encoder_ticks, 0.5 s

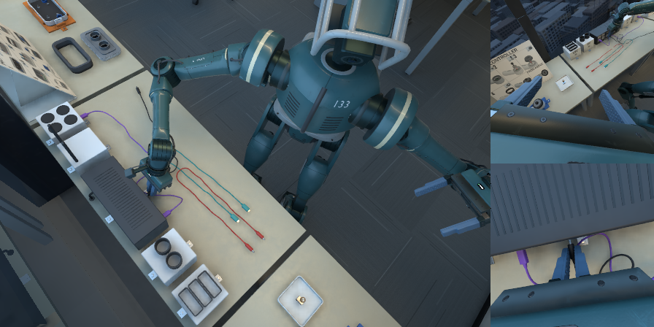R joints 43 61 -51 103 -126 81 55, 493 -360 49, 30 -10 -95, -33 -94 0, 11. L joints -11 69 69 122 -59 95 -37, 306 359 403, 57 -60 -56, -82 -45 -35, 110. Torso joints 331. Base. Camera 760 -4 1038, -46 -11 -88, -45 88 12
2542,2739,1473,3219,617,2966,2671,11,1927,2829,2828,3434,1379,3126,1626,110,331,0,0,2048

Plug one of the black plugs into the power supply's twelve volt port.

2559,2717,1472,3173,616,2967,2643,5,1926,2831,2826,3434,1379,3124,1626,110,331,0,0,2048
